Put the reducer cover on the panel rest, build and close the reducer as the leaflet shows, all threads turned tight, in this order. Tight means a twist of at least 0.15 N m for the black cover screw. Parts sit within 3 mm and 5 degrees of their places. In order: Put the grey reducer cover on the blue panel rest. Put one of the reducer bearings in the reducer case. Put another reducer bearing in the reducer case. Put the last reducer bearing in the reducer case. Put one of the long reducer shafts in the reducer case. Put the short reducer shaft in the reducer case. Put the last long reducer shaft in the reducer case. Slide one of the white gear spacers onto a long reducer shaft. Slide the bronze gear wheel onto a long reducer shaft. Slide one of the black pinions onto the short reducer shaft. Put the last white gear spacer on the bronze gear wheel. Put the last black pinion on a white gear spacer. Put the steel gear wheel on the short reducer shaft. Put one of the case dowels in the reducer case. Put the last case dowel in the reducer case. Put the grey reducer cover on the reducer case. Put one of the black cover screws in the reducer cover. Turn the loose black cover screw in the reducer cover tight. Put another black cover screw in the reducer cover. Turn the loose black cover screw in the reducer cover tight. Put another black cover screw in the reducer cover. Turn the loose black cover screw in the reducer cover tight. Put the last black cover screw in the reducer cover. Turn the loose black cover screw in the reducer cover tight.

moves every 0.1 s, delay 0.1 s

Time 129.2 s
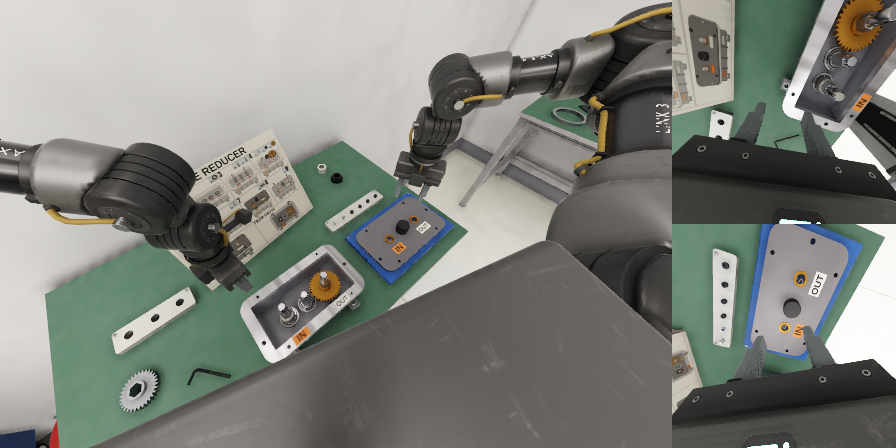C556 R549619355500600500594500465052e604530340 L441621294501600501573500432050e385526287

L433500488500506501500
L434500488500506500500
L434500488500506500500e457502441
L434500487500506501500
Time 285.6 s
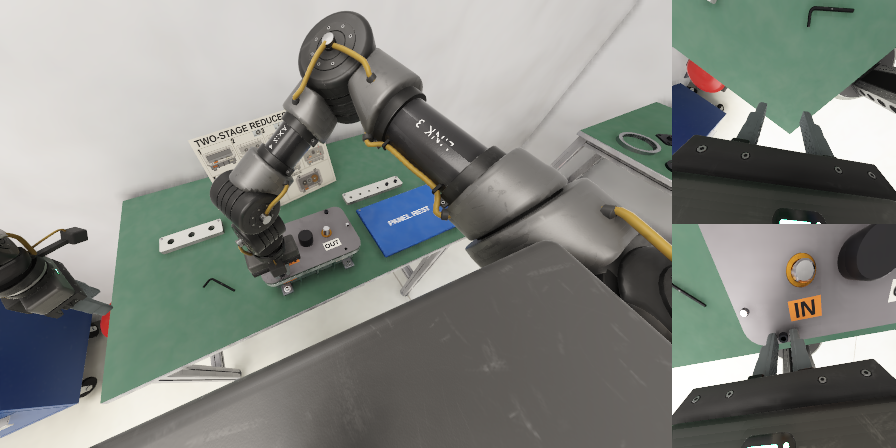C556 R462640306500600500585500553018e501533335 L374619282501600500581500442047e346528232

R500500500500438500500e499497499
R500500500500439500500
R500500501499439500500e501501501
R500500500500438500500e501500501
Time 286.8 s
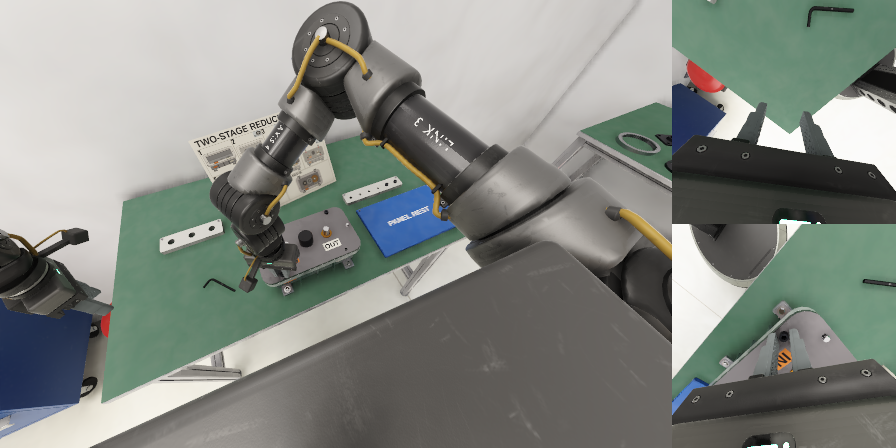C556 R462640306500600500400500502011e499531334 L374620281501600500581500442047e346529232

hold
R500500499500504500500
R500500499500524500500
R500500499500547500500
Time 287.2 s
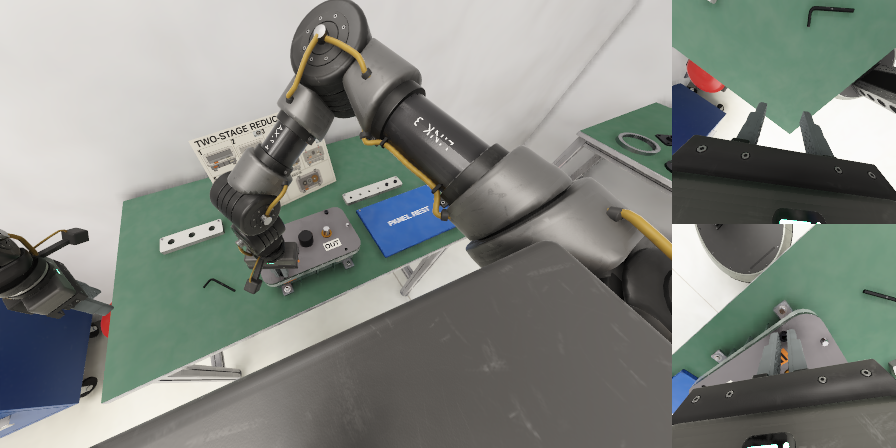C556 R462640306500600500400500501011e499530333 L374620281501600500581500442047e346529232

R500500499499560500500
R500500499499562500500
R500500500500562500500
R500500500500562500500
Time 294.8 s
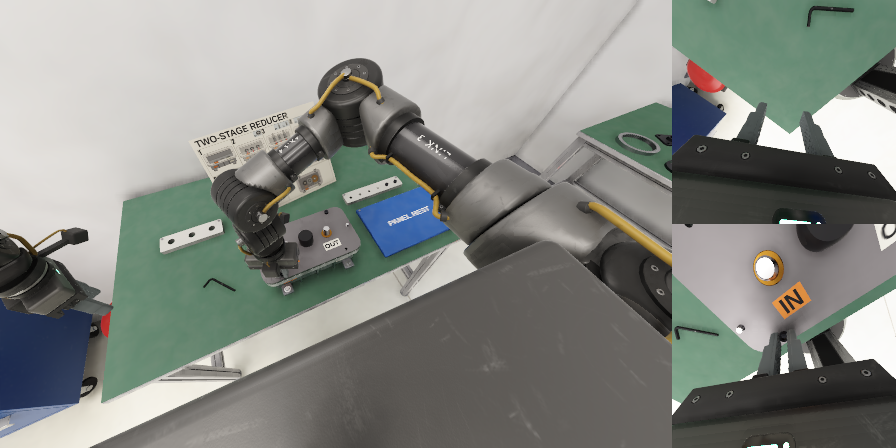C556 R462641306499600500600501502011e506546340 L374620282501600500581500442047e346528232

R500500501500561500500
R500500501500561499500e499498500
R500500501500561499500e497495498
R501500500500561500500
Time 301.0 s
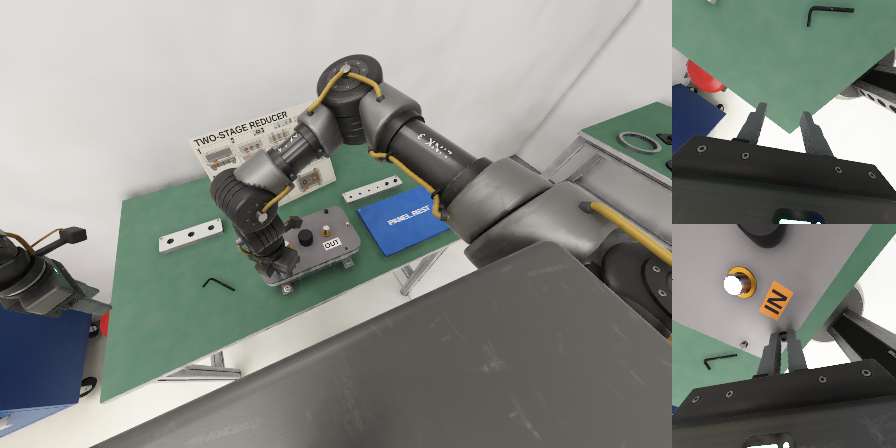C556 R462640306500600500590500457011e505545340 L374619282501600500581500442047e346528232

R500500500500521500500
R500500500500520500500e499497500
R500500500500521500500e496488497
R500500500500521500500
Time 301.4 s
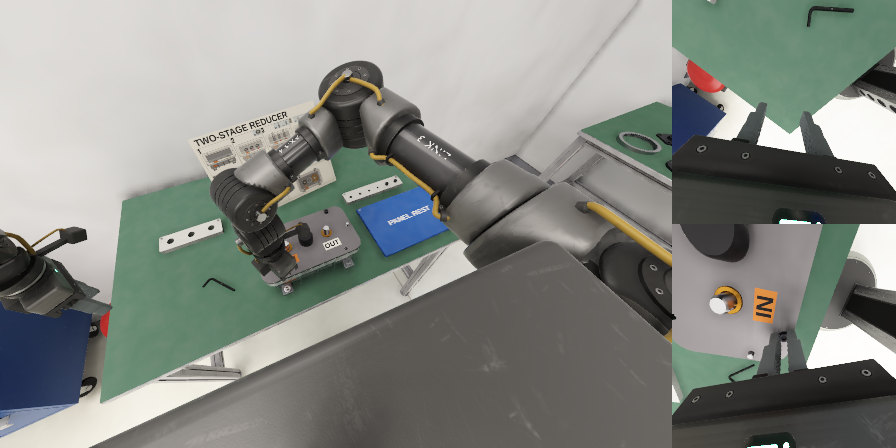C556 R462641306500600500573500431011e505547340 L374619281501600500581500442047e346528232

R500500500500520500500
R500500500500496500500
hold
hold
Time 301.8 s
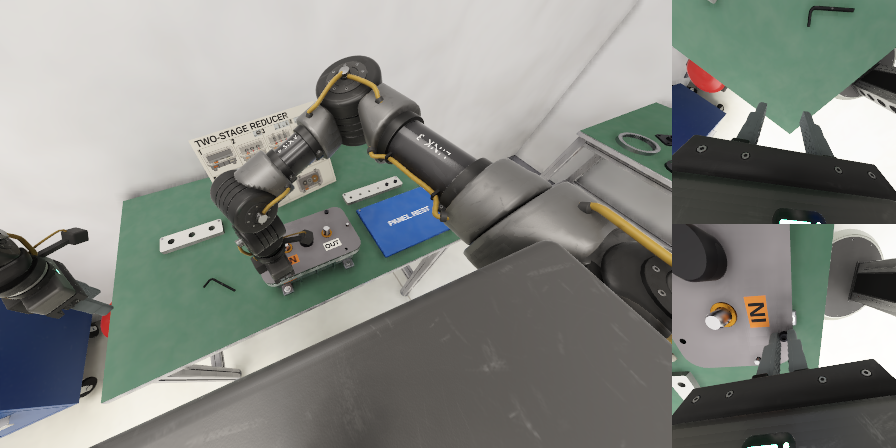C556 R462641306500600500560500420011e505545340 L374620282501600500581500442047e346528232

hold
hold
R500500500500500500510
R500500500500500500507
hold
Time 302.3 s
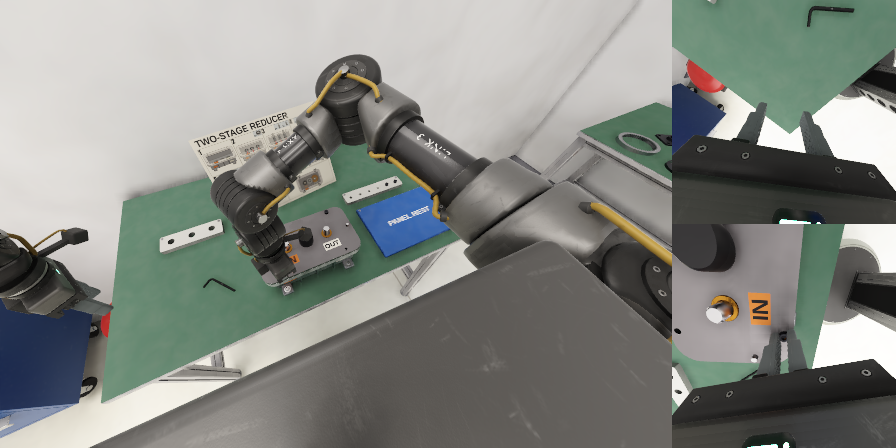C556 R462641306500600500565500424013e505545340 L374620282501600500581500442047e346528232

hold
hold
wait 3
R500496500
R500492500
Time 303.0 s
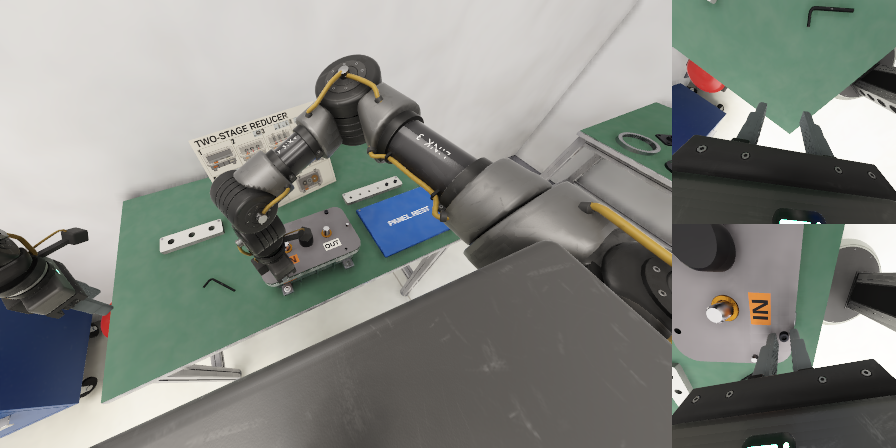C556 R462641306500600500565500424018e505545340 L374620282501600500581500442047e346528232

R500485500
R501480501
R503474504500498500500
R505472508500497500500
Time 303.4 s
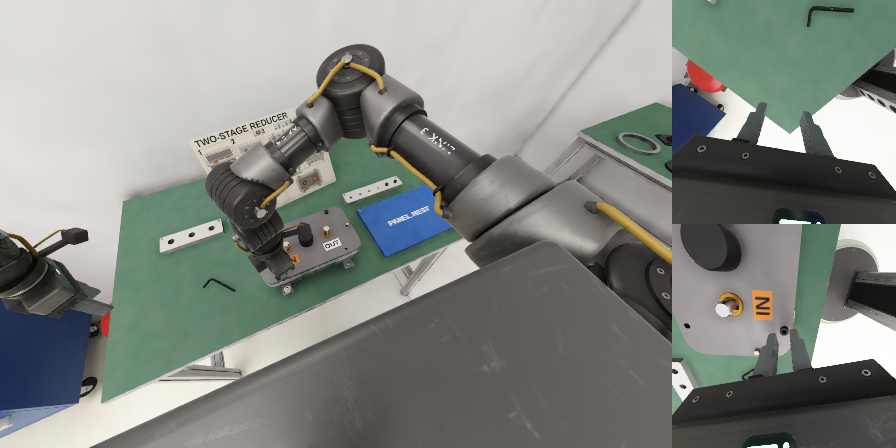C556 R462636306500600500565500424018e506541340 L374620282501600500581500442047e346528232

R510476517500495500500
R515483526500492499500
R522492537500488499500e533487515
R526500545500486500503e538492516
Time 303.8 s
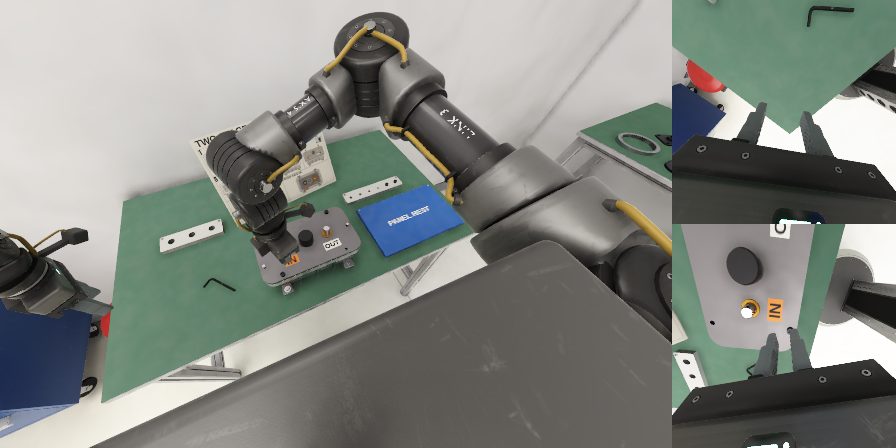C556 R465627311499600500569501428018e513533343 L374620282501600500581500442047e346528233

R530507552500484500500
R532510556500483500500
R533511557500483500500
R533511557500482500500
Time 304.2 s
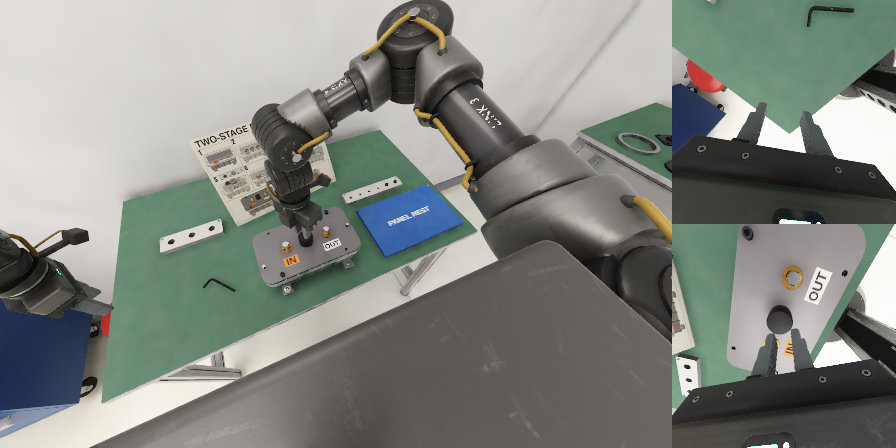C556 R477628333500600500584500446021e529532350 L374620282501600500581500442047e346528232

R534511556500482500500e535502507
R535511555500482500500e532500505
R537511553501482500500
R540511550501482500503
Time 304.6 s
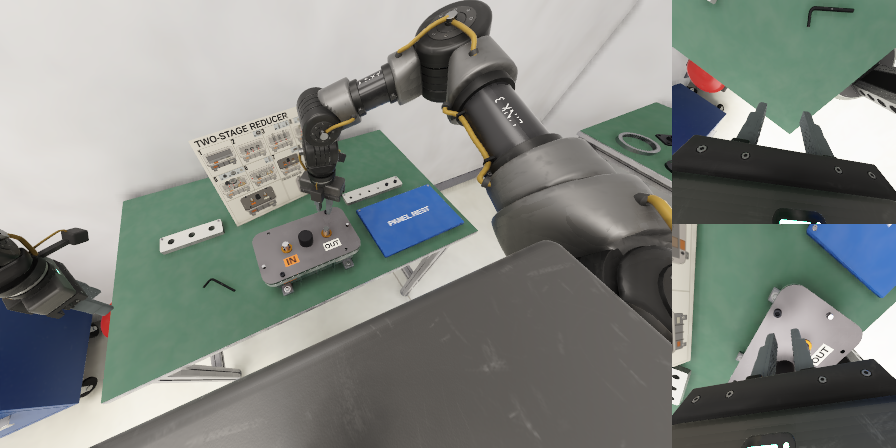C556 R491633356500600499595500468021e544533353 L374620282501600500581500442047e346528232

R544512547501482500500
R547511545501482500500
R548511542500482500500e533512501
R549511541500482500500e530519501
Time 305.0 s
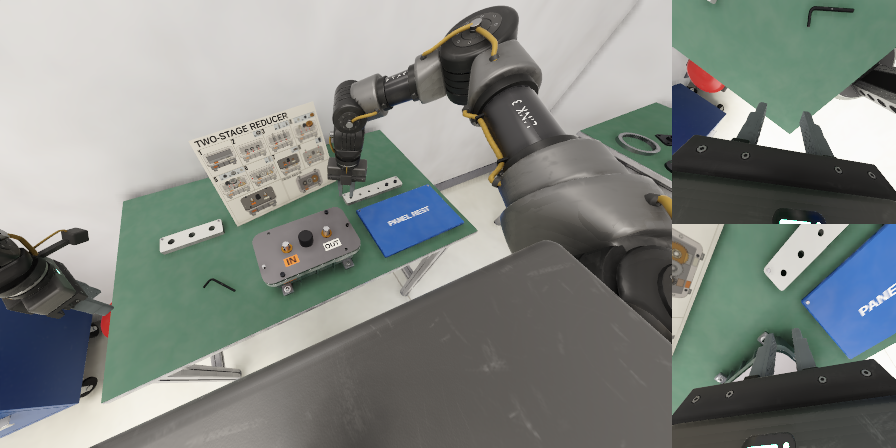C556 R509637376500600500600500493024e556535354 L374620282501600500581500442047e346528232

R550512541500482500500e527518500
R551511541501482500500e520517499
R548511539501483500500e513517499
R544509536501484500500e508517500
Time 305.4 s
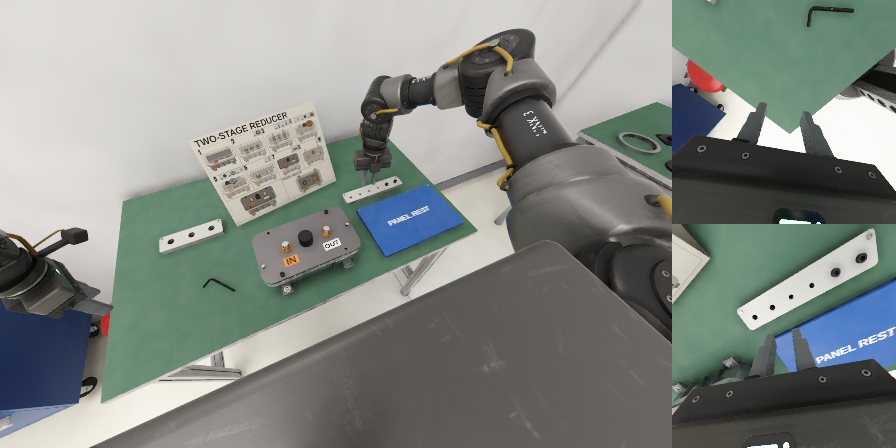C556 R529642393500600499598500519024e567542354 L374620281501600500581500442047e346528232

R537508531501486500500e502518500
R530507525501489500500
R521505517500492500500
R513502510500495500500
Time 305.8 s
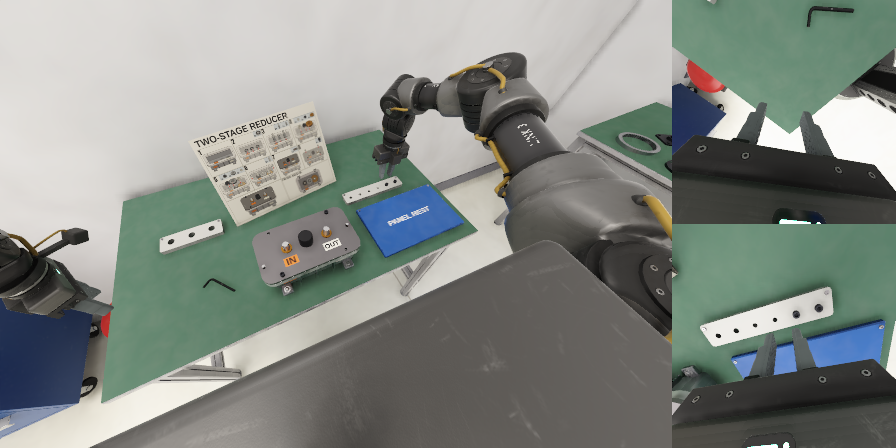C556 R545646406500600500593500538024e568550354 L374620281501600500581500442047e346528232

R505501505
R501500502
hold
hold
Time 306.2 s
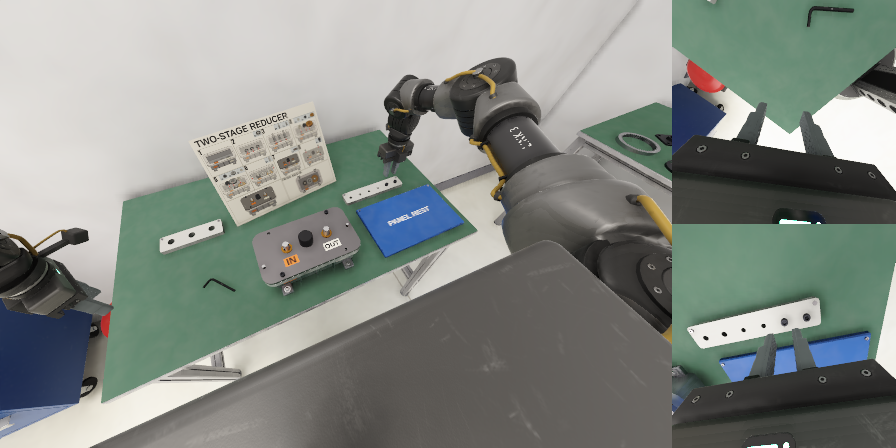C556 R548646408500600500591501542024e566551354 L374620282501600500581500442047e346528232

hold
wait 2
R500504500
R501511500
R501519499500500499500
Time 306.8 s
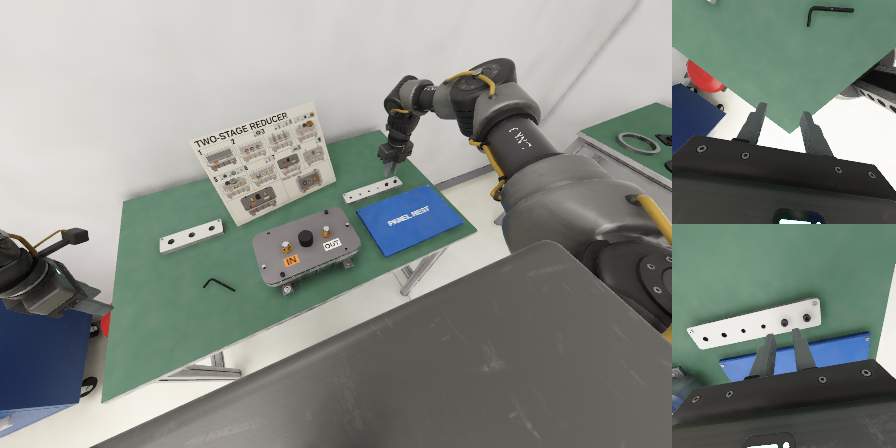C556 R548647409500600500591500542024e566551354 L374620282501600500581500442047e346528232

R500524499
R500525500
R500522500501500500500
R500515500
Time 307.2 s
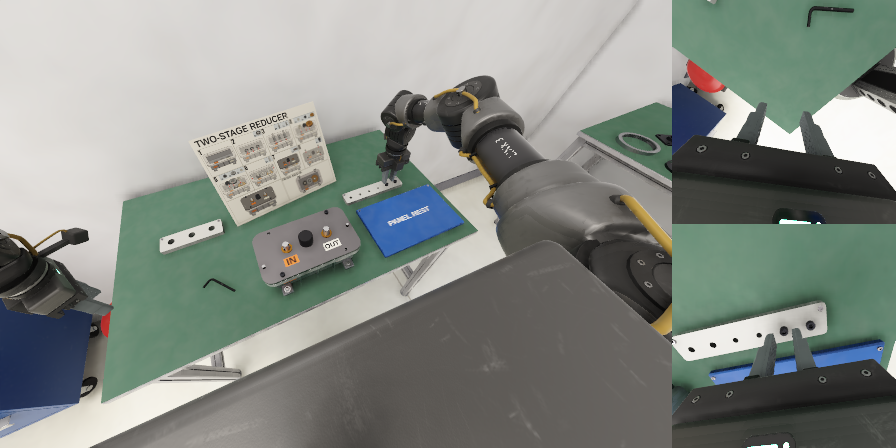C556 R549655408501600500591500542024e563558354 L374620281501600500581500442047e346528232

R500509500e497512500
hold
hold
hold
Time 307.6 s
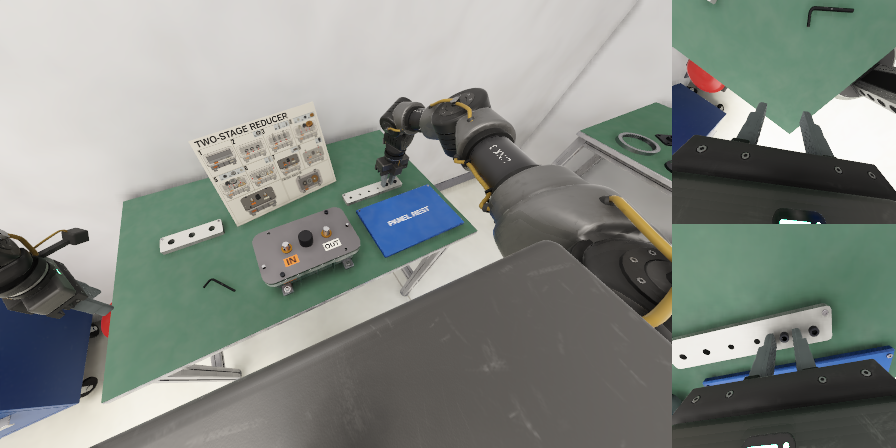C556 R548660408500600501591499542024e562563354 L374620282501600500581500442047e346528232

R501500500500500500476
hold
hold
hold
hold
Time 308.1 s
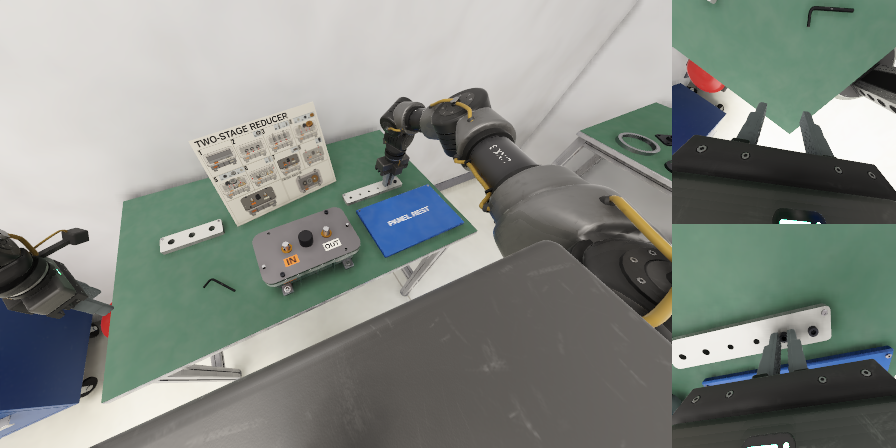C556 R549660409500600501591499542011e562563354 L374620282501600500581500442047e346528232

hold
R500497500
R500493500
R499487499
R498482498500499500500
R494477496500495500500
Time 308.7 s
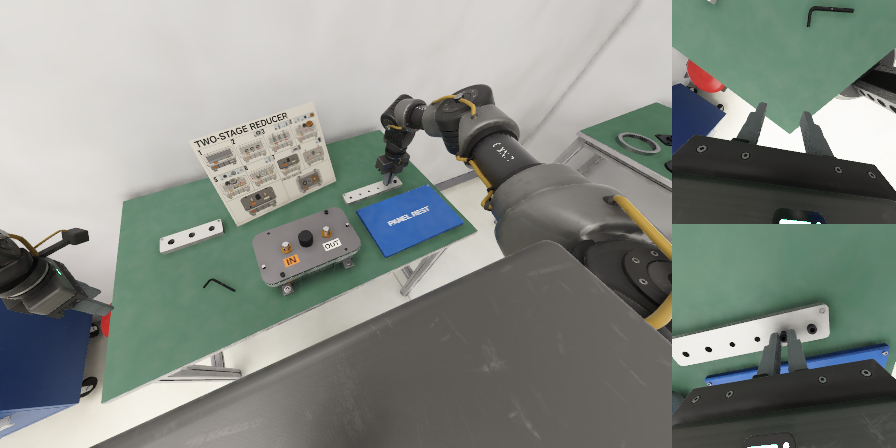C556 R549659408500600500591499542011e563560354 L374620281501600500581500442047e346528232

R488475492500491500500
R479476486500485500500
R471479480499479500500
R463483474499472500500
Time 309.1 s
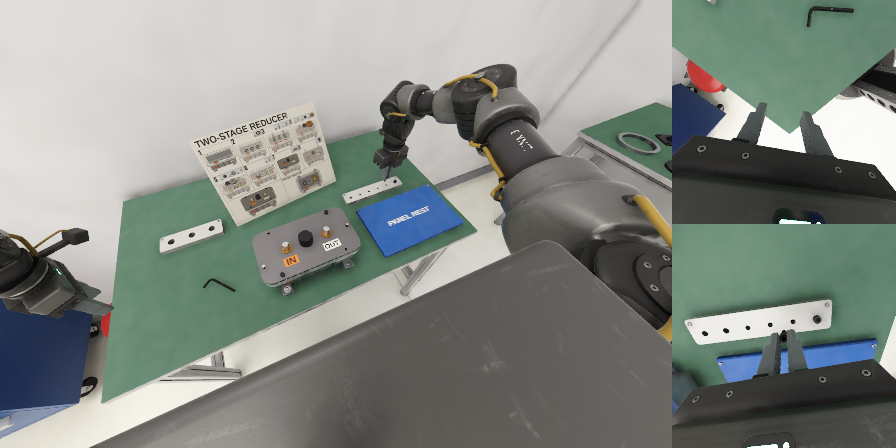C556 R544648405500600501585499553011e568552354 L374620282501600500581500442047e346528232

R455486470499467500500
R451488467500464500500
R450490465500463500500
R450490466500463500500
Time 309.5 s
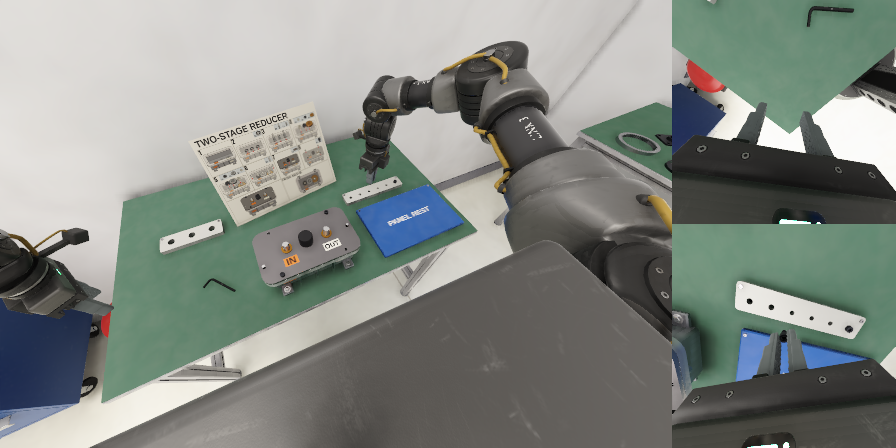C556 R527642394501600501554499584011e565544354 L374620282501600500581500442047e346528232

R451490466499463500500
R450490466499463500500
R451490466499463500500
R450490466499463500500
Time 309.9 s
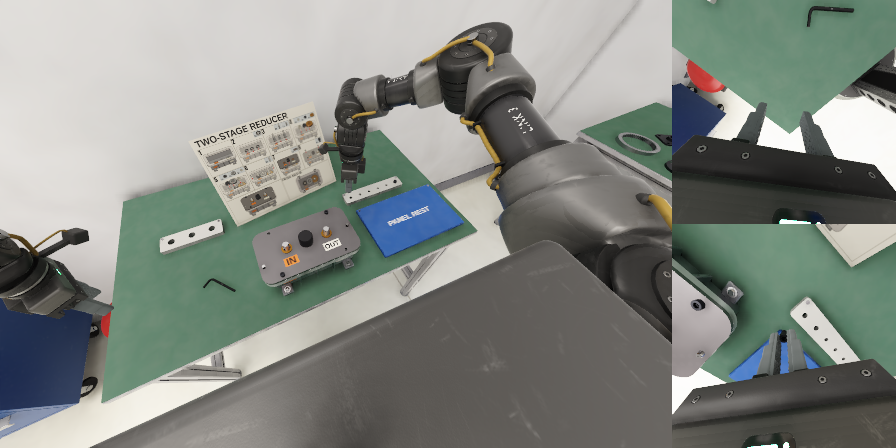C556 R509639381500600501510499599011e554539354 L374620282501600500581500442047e346528232

R450490466499463500500e459485493
R450490466500463501500
R450489466500463501500
R450489466500463500500
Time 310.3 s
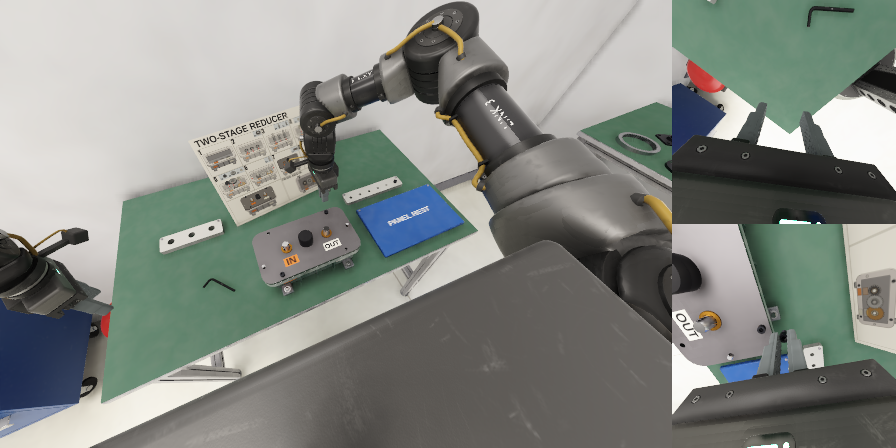C556 R486634366500600501452499588011e537533352 L374620282501600500581500442047e346528232

R450490466500463500500
R451491466500464500500
R452492467500464501500
R458496471499468501500
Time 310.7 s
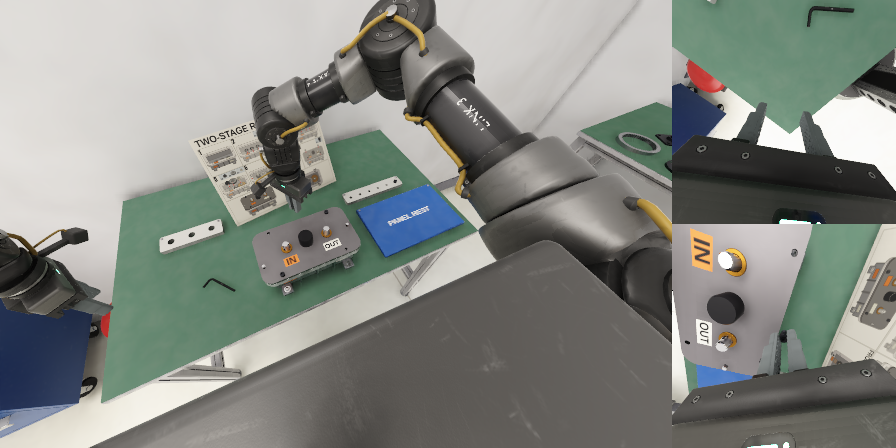C556 R465630352500600501414499552011e519529345 L374620282500600500581500442047e346528232

R464501475500473500500
R473505481500480500500
R480507486500485500500
R489507493500492501500
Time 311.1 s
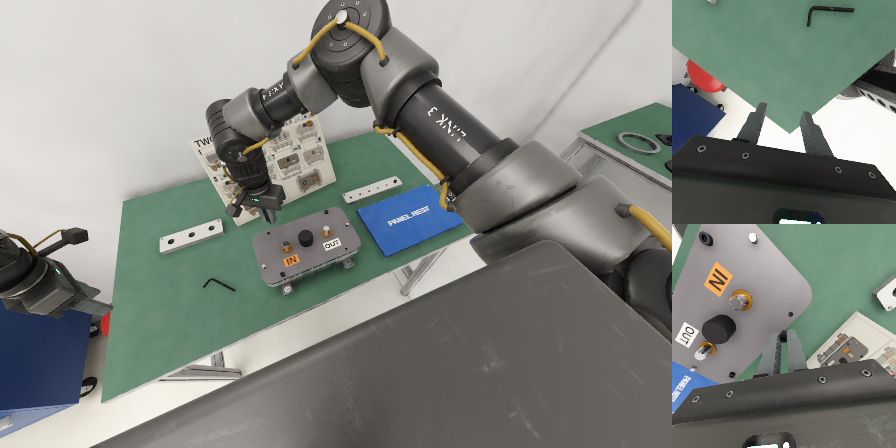C556 R450630341500600500401500515011e504528337 L374620282501600500581500442047e346528232

R496507497500496501500
hold
R500502500
hold
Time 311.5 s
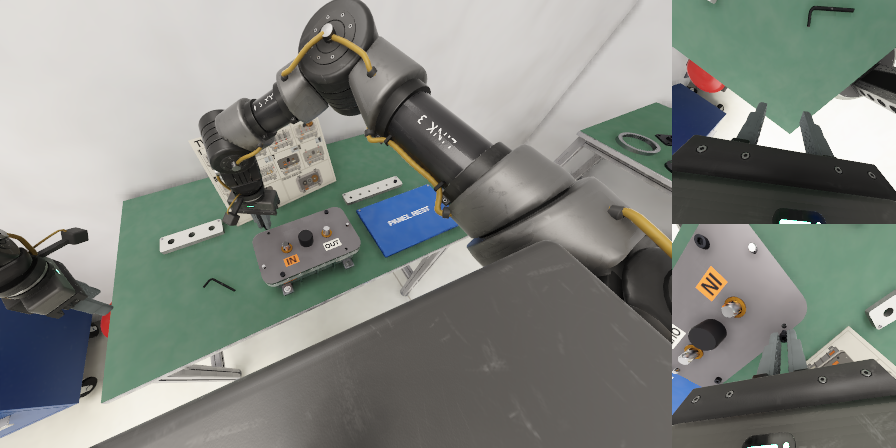C556 R447632339499600500400499506011e501530335 L374620282501600500581500442047e346528232

hold
hold
hold
hold
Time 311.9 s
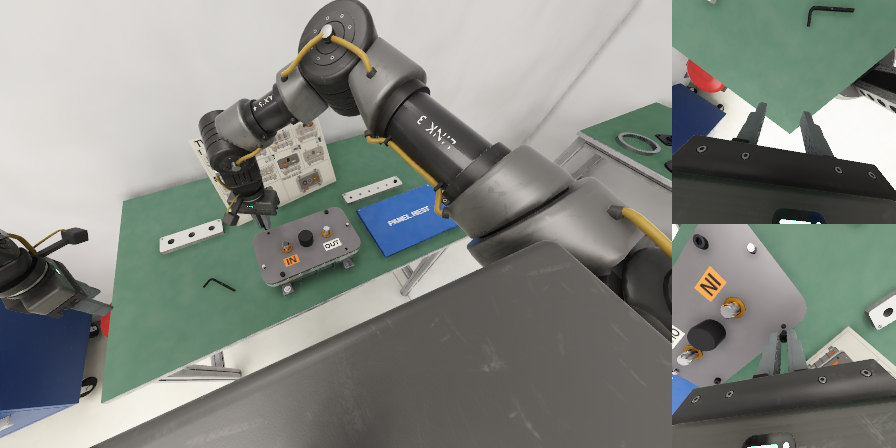C556 R447632339499600500400499507011e501530335 L374620282501600500581500442047e346528232

R501502500500500499500
R501506500
R500510500501500499500
R500513501501500499500
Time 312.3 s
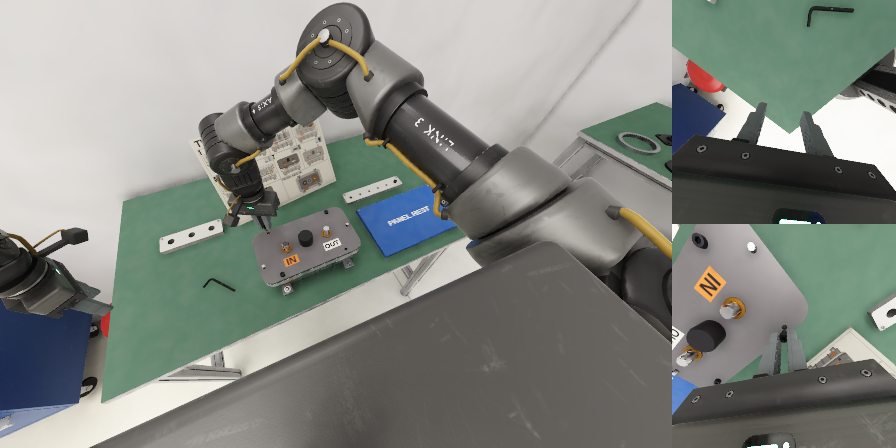C556 R447634339500600500400500507011e501531335 L374620282501600500581500442047e346528232

R500513500
R501512500
R500508500
R500506500
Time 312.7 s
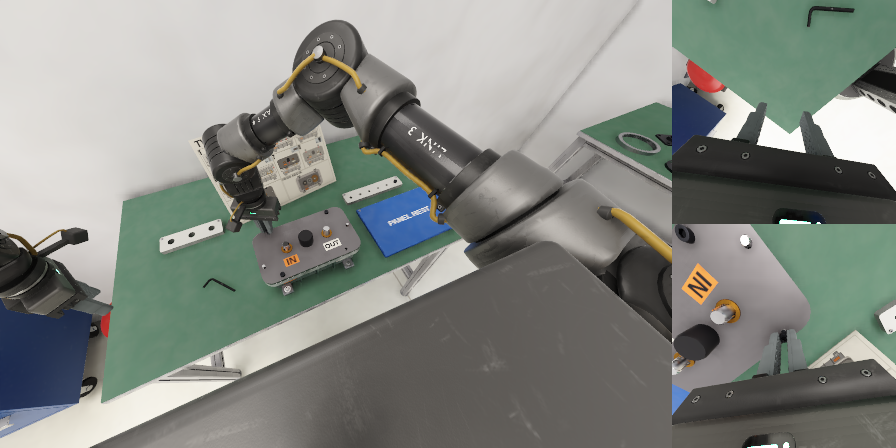C556 R447639339501600500400501507011e499535334 L374620282501600500581500442047e346528232

hold
hold
hold
hold
R500500500500524500500
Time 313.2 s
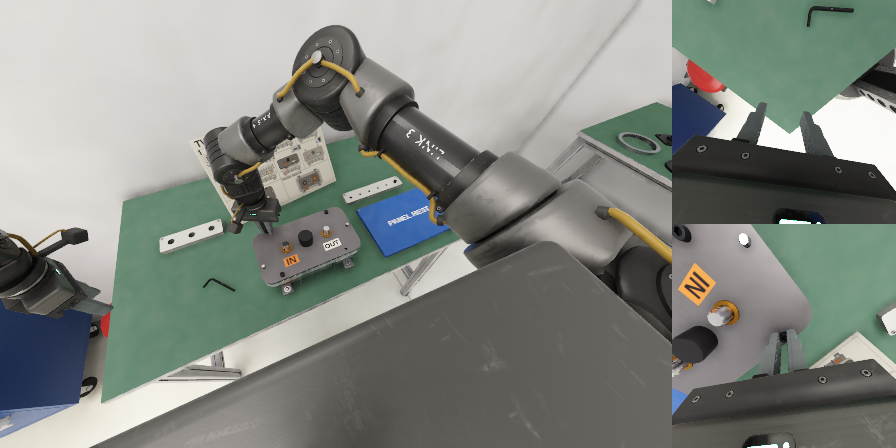C556 R447640339501600500400501506011e499536334 L374620282501600500581500442047e346528232

R500500500500548500500
R500501500500559500500
R500501500500560500500
R500501500500560501500
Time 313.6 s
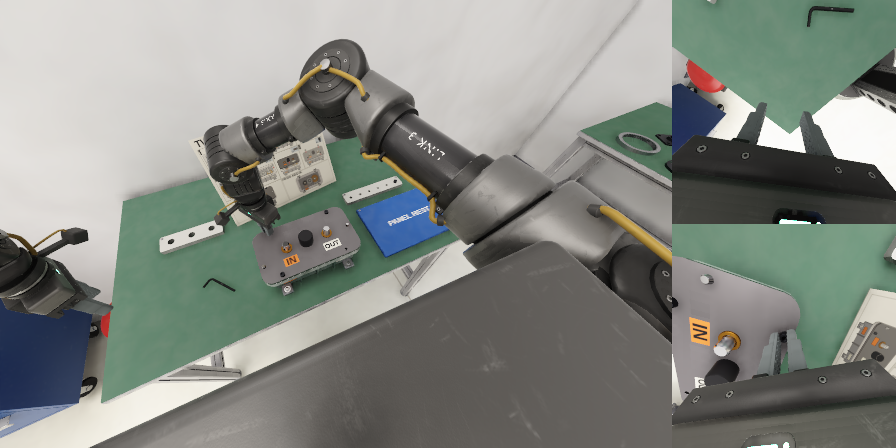C556 R447640339501600500423501564011e500540336 L374620282501600500581500442047e346528232

R500501500500561500500
R500501500500561500500
R500501500500561500500e503509502
R500501500500559500500
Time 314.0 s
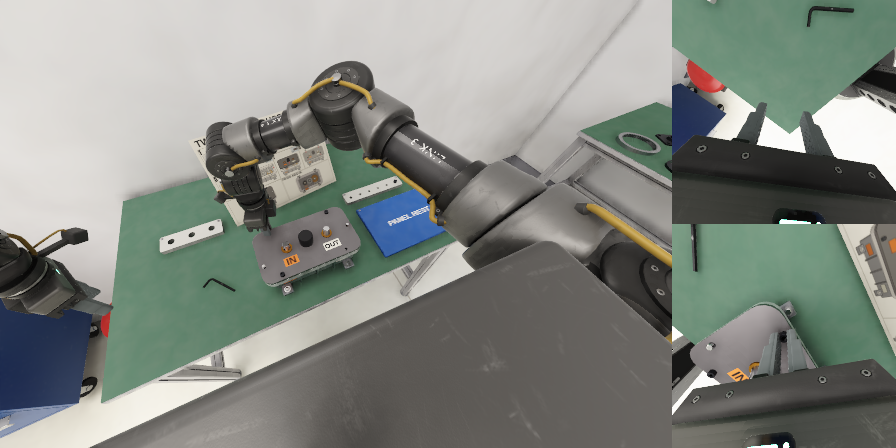C556 R447640339501600499499501600011e502547338 L374620282501600500581500442047e346528232

R500501500500560500500e501501501
R500501500500561500500e501499500
R500501500500561500500e500498501
R500501500500560500500e501502502
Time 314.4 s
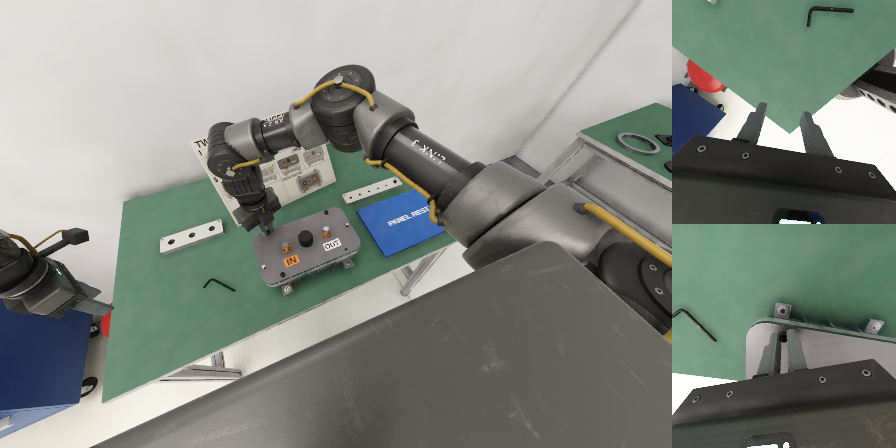C556 R447641339500600499567501574011e503548339 L374620282501600500581500442047e346528232

R500501500500560500500e501501501
R500501500500561500500e500500501
R500501500500560500500e500499500
R500501500500561500500e500502501
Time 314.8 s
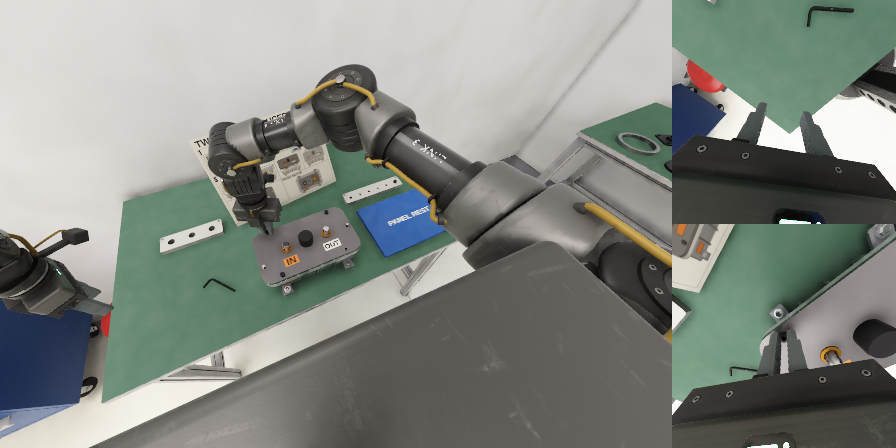C556 R447641339499600500599501487011e504548339 L374620282501600500581500442047e346529232

R500501500500560500500e500502501
R500501500500560500500e499499500
R500501500500560500500e498499500
R500501500500561500500e499500499
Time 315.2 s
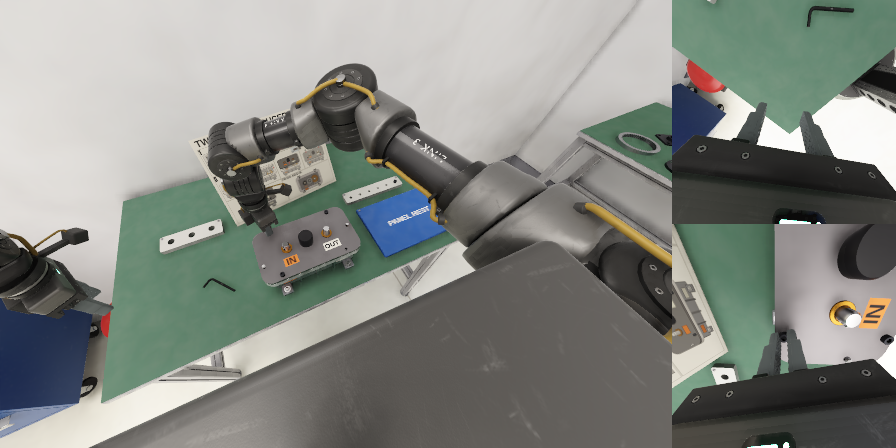C556 R447640339499600500555501417011e504548339 L374620282501600500581500442047e346528232

R500501500500560500500e499502500
R500501500500561500500e499503500
R500501500500561500500e498501500
R500501500500560500500
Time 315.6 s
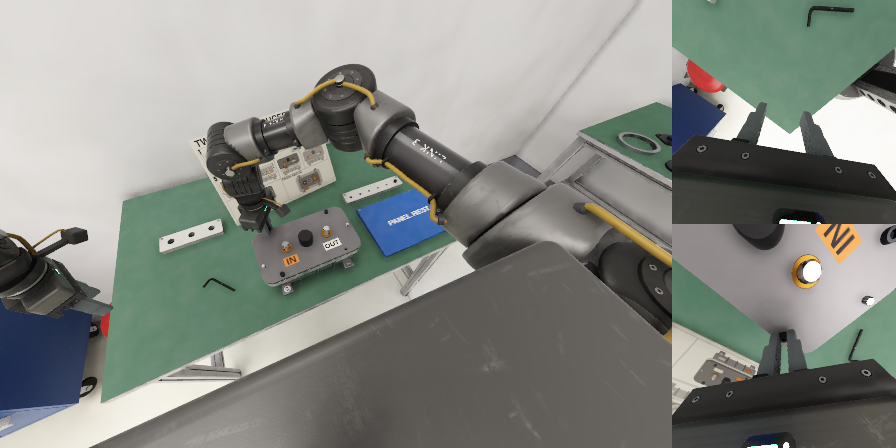C556 R447640339500600501473501404011e503548339 L374619282501600500581500442047e346528232

R500501500500557500510e501510500
R500501500500537500507
hold
R500500500
